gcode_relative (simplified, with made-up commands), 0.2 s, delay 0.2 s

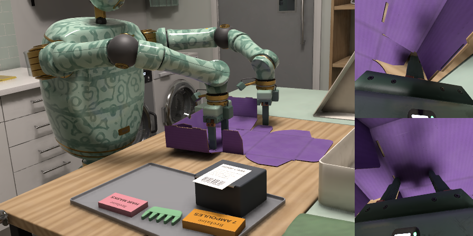R 551 9 15, 1 0 -100, -10 100 0, 76. L 584 270 12, 0 1 -100, -35 94 1, 0. Base. Camera 1247 -1114 459, -58 77 -26, 80 59 -6

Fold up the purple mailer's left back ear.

T1 G91 G1 X0.0 Y0.0 Z0.0 A0.0 B0.0 C0.0 S75.9
T2 G91 G1 X-0.2 Y0.3 Z4.5 A0.0 B0.0 C0.0 S0.1
